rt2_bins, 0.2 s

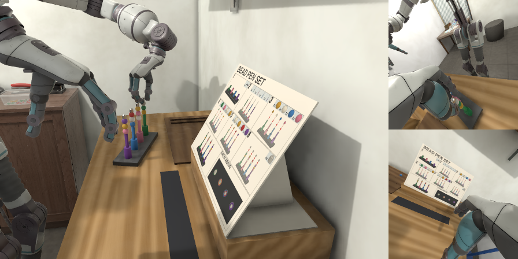R 488 -349 288, 0 0 -100, 100 0 0, 119, tips 21 -14 152, 30 130 154, 6 130 155. L 502 280 176, -1 2 -100, 56 83 1, 22, tips 21 -37 154, 33 -79 155, 9 -79 155. Base. Camera 720 -845 482, -1 93 -37, 100 1 -1

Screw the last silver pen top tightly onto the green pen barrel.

0 128 128 128 128 128 128 0 128 128 128 128 128 128 128 128 128 127 128 128 128 128 203 210 128 128 128 128 128 128 128 128 128 128 128 128
